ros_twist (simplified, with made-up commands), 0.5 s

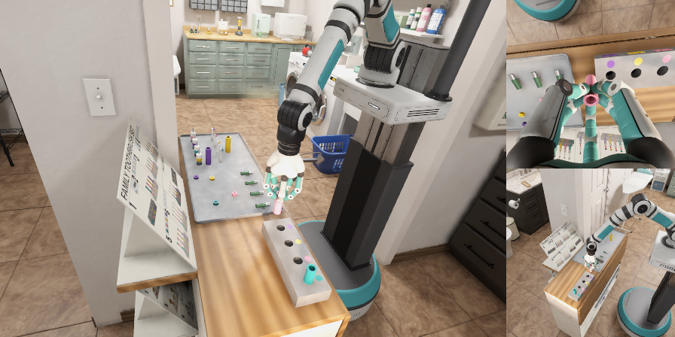R 568 271 128, 0 -1 -100, 90 43 -1, 19, tips 0 -16 146, 16 -5 146, 10 14 147, -11 15 147, -16 -5 146. Base. Camera 933 850 632, -36 -77 -53, -93 37 9

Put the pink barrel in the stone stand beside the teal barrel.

twist: {linear: {x: 0.025, y: 0.238, z: 0.017}, angular: {x: 0.01, y: -0.01, z: 0.16}}
gripper: {position: 0.004}
thumb: {thumb_x: 0.000, thumb_y: -0.002, thumb_z: 0.002}
index: {index_x: 0.002, index_y: 0.000, index_z: 0.004}
middle: {middle_x: 0.002, middle_y: 0.002, middle_z: 0.002}
ring: {ring_x: 0.000, ring_y: 0.000, ring_z: 0.000}
little: {little_x: -0.002, little_y: -0.002, little_z: 0.002}
cmd_vel: {linear: {x: 0.000, y: 0.000}, angular: {z: 0.000}}
